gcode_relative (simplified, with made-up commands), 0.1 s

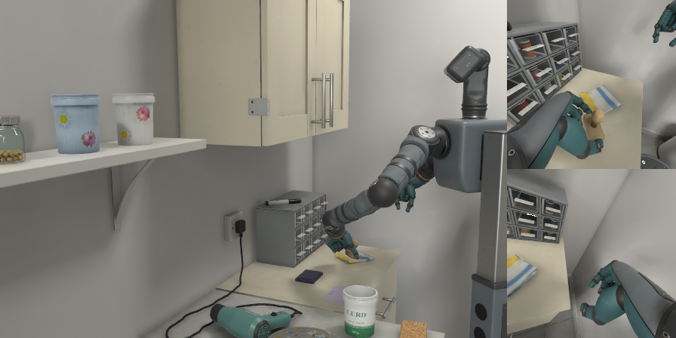R 379 26 173, -3 17 -98, 99 17 0, 20, tips 15 23 124, 15 71 126, 6 43 75, -10 40 66, -21 39 60. L 253 311 64, -3 -58 -82, -100 4 1, 31, tips 13 -16 124, 14 -79 125, 6 -45 62, -10 -43 56, -22 -42 51. Camera -1285 1165 621, 94 -30 -15, -31 -95 -1

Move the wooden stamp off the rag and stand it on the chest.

T1 G91 G1 X0.0 Y0.0 Z0.0 A0.0 B0.0 C0.0 S19.5
T2 G91 G1 X-2.5 Y2.2 Z-5.4 A-1.8 B0.2 C0.0 S15.8
